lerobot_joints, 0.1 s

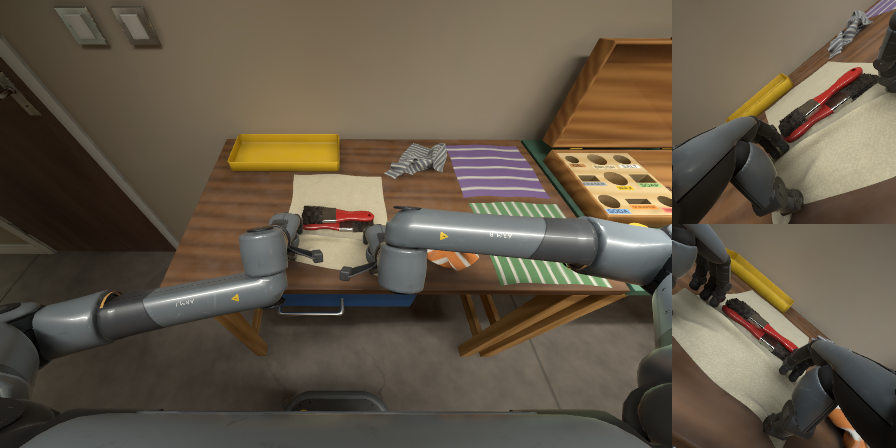R joints 52 61 -70 129 -158 77 -93, 454 -86 873, 14 1 -99, 99 0 14, 60, tips 17 9 124, 27 85 125, 6 85 124, -16 85 121. L joints 28 55 -65 129 1 -76 83, 488 106 874, 14 0 -99, -99 -1 -14, 55, tips 17 -11 123, 27 -83 125, 6 -83 125, -16 -82 121. Torso joints 667. Base. Head 0 52. Camera 125 0 1415, 62 0 -79, 0 -100 0
{"right_j1.pos": 52.0, "right_j2.pos": 61.2, "right_j3.pos": -70.3, "right_j4.pos": 129.5, "right_j5.pos": -157.9, "right_j6.pos": 76.8, "right_j7.pos": -93.2, "right_grip.pos": 63, "right_thumb_x.pos": 17.0, "right_thumb_y.pos": 8.7, "right_thumb_z.pos": 123.8, "right_index_x.pos": 27.1, "right_index_y.pos": 85.3, "right_index_z.pos": 124.9, "right_middle_x.pos": 5.6, "right_middle_y.pos": 85.3, "right_middle_z.pos": 124.5, "right_ring_x.pos": -16.0, "right_ring_y.pos": 85.5, "right_ring_z.pos": 121.0, "left_j1.pos": 27.8, "left_j2.pos": 55.2, "left_j3.pos": -65.5, "left_j4.pos": 128.6, "left_j5.pos": 1.0, "left_j6.pos": -75.8, "left_j7.pos": 83.1, "left_grip.pos": 58, "left_thumb_x.pos": 16.5, "left_thumb_y.pos": -10.9, "left_thumb_z.pos": 123.2, "left_index_x.pos": 26.8, "left_index_y.pos": -82.7, "left_index_z.pos": 124.6, "left_middle_x.pos": 5.6, "left_middle_y.pos": -83.0, "left_middle_z.pos": 125.1, "left_ring_x.pos": -15.8, "left_ring_y.pos": -82.4, "left_ring_z.pos": 120.7, "t1.pos": 667.5, "forward.pos": 0.0, "left.pos": 0.0, "turn_left.pos": 0.0, "pan.pos": 0.1, "tilt.pos": 52.0}

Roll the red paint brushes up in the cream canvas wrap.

{"right_j1.pos": 51.7, "right_j2.pos": 61.0, "right_j3.pos": -70.6, "right_j4.pos": 129.3, "right_j5.pos": -158.5, "right_j6.pos": 76.7, "right_j7.pos": -93.0, "right_grip.pos": 62, "right_thumb_x.pos": 17.2, "right_thumb_y.pos": 8.8, "right_thumb_z.pos": 123.9, "right_index_x.pos": 27.2, "right_index_y.pos": 84.5, "right_index_z.pos": 124.9, "right_middle_x.pos": 5.6, "right_middle_y.pos": 84.6, "right_middle_z.pos": 125.1, "right_ring_x.pos": -16.4, "right_ring_y.pos": 85.5, "right_ring_z.pos": 121.0, "left_j1.pos": 27.3, "left_j2.pos": 55.2, "left_j3.pos": -65.8, "left_j4.pos": 128.6, "left_j5.pos": 0.2, "left_j6.pos": -75.6, "left_j7.pos": 83.3, "left_grip.pos": 58, "left_thumb_x.pos": 15.8, "left_thumb_y.pos": -10.3, "left_thumb_z.pos": 123.4, "left_index_x.pos": 26.8, "left_index_y.pos": -82.7, "left_index_z.pos": 124.5, "left_middle_x.pos": 5.6, "left_middle_y.pos": -83.1, "left_middle_z.pos": 125.1, "left_ring_x.pos": -15.8, "left_ring_y.pos": -81.6, "left_ring_z.pos": 121.1, "t1.pos": 667.5, "forward.pos": 0.0, "left.pos": 0.0, "turn_left.pos": 0.0, "pan.pos": 0.2, "tilt.pos": 51.9}
